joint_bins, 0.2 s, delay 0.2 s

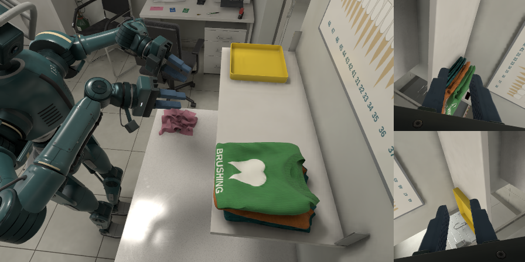R joints 110 41 -85 115 -130 64 -15, 552 -72 1348, 88 31 -36, -38 1 -92, 29. L joints 91 34 -64 113 -135 73 -28, 556 48 1348, 86 -36 -36, 37 -3 93, 30. Torso joints 506. Base. Camera 636 -543 1813, -4 62 -78, 100 7 0

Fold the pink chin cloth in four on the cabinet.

128 128 128 128 128 128 128 68 128 128 128 128 128 128 128 69 128 124 153 128
